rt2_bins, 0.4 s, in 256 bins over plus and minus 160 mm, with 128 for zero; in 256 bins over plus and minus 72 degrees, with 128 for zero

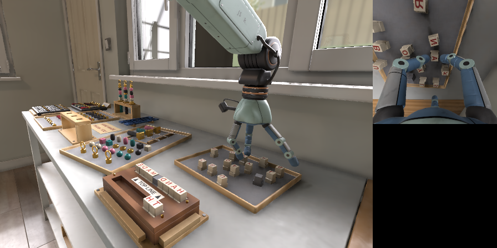R 646 -71 798, 0 1 -100, 86 -50 0, 87, tips 0 -21 146, 18 10 147, -97 56 127. Base. Camera 183 -297 1003, 69 68 -25, 71 -71 2

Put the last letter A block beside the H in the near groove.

0 128 128 124 128 128 128 102 128 129 129 126 127 129 128 128 128 128 128 128
